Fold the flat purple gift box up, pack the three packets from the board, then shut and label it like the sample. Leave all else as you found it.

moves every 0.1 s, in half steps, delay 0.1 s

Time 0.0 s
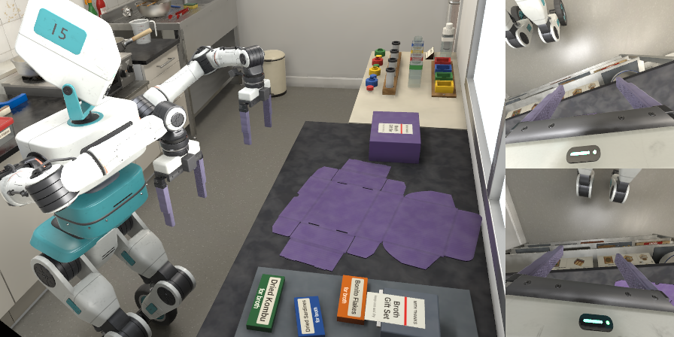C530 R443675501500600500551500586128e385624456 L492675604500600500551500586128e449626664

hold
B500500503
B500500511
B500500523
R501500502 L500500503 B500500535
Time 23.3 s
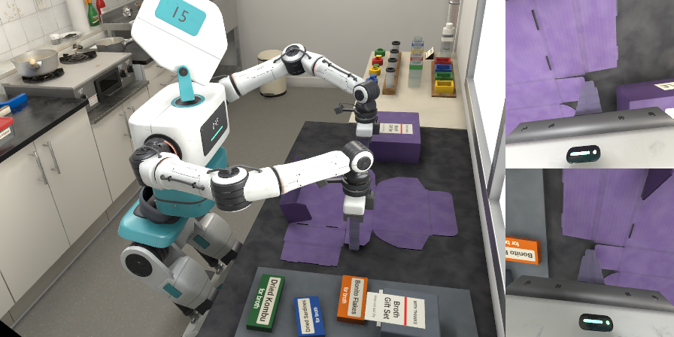C530 R550702487500600499527501596000e477640470 L576702585500600501526499597000e527623640

R508460527 L493460475
R507460528503498500500 L492462473
R502482506 L496482495
R494510479 L506510523
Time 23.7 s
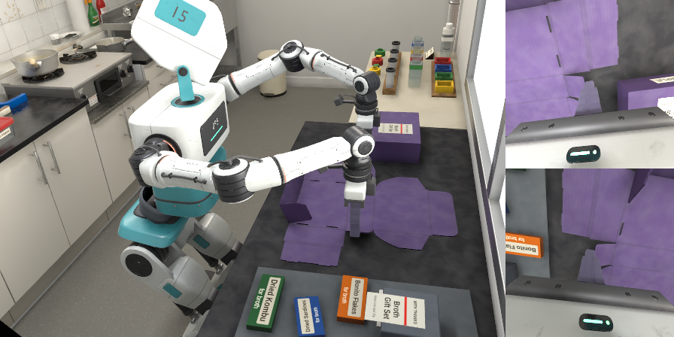C530 R551695489500600499526501597000e479637472 L575695582500600501526499596000e526621638

R491530469 L510530533
R493538478 L507538522
R497538490 L503538510
R500532500 L500532500e502506499
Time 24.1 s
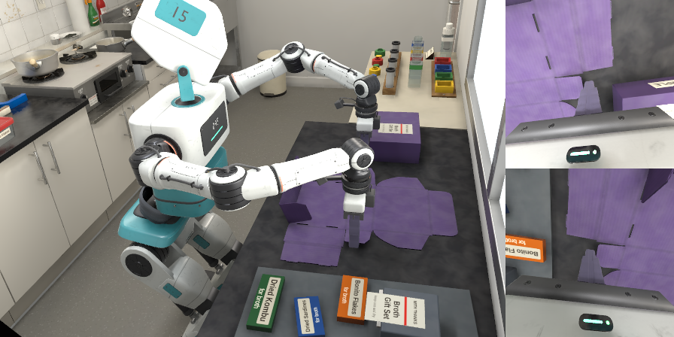C530 R549703485500600500526500597000e476641469 L577703587500600500526500596000e527624643

R505510513503500498500 L496512485497500500500
R508490527508500497500 L493488472493500501500
R509470531510500497500 L491468469490500503500
R510458538515500496500 L489458463487500505500
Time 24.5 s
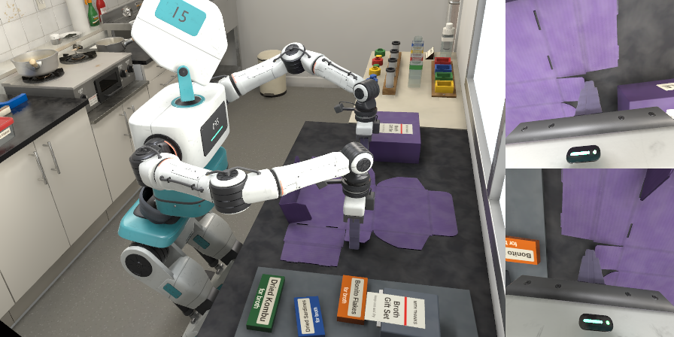C530 R550701488501600504526496596000e477641469 L576701584499600496526504596000e527624642

R515456555516498495500 L485456448484500505500
R517462568516498495500 L481464436484500505500
R520480578516500498500 L478480426484500505500
R521490570516500498500 L483490430485500504500e500500474
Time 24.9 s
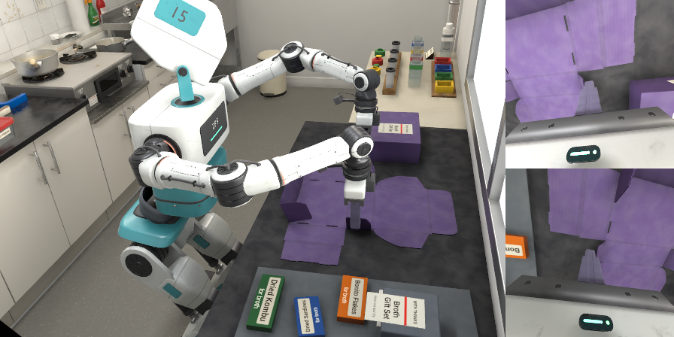C530 R553694498504599513525486596000e478639471 L573694574496599487526514596000e527623640

R518500565515500496500 L482500435485500504500
R516514559513500495500 L484512441487500503500
R515530552510500497500 L486528447490500503500
R513538543506500498500 L488536456493500501500
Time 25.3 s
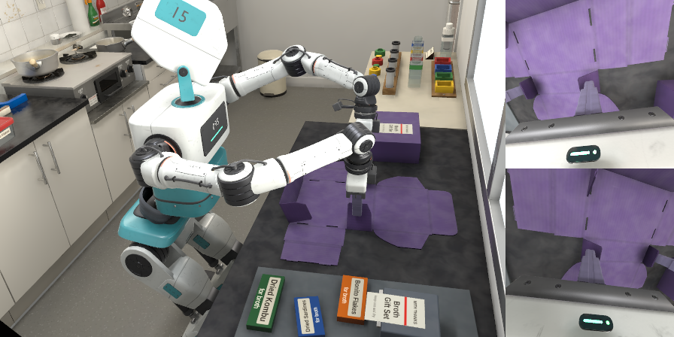C530 R557696513506597524525476594000e482642475 L569696559493597477525524594000e528625634

R509540531 L491540469
R506536521502500499500 L494536479
R503524510 L496524488
R501508502500500500500 L499508498
